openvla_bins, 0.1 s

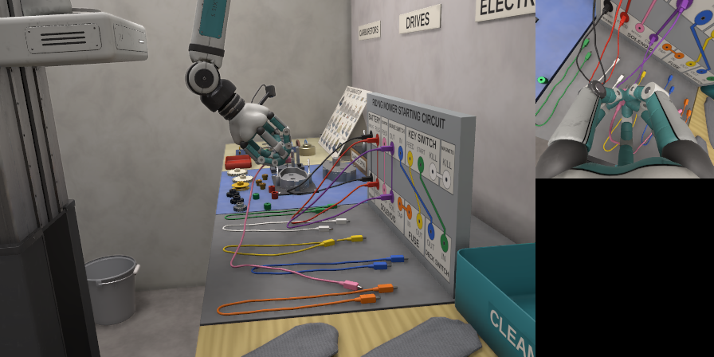R 35 -52 1071, 70 65 31, -18 57 -80, 6, tips 0 -10 142, 8 -3 141, 5 7 141, -4 13 143, -12 -9 143. Base. Camera 416, -6 -97 -25

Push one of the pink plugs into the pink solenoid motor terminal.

145 121 131 130 128 127 0 128 128 128 128 128 128 128 128 128 128 128 128 128 128 128 128 128 128
